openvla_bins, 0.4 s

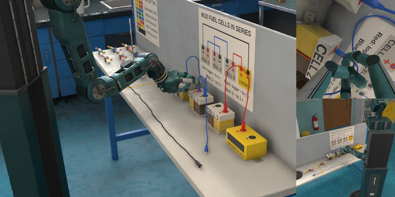R 197 -59 1684, 92 8 38, 21 -92 -33, 14, tips 0 28 103, 7 4 149, -8 5 149. Base. Camera 743, -7 -91 -40

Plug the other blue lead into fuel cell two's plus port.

128 131 129 128 128 128 20 128 128 128 128 128 128 128 128 128 128 128 128
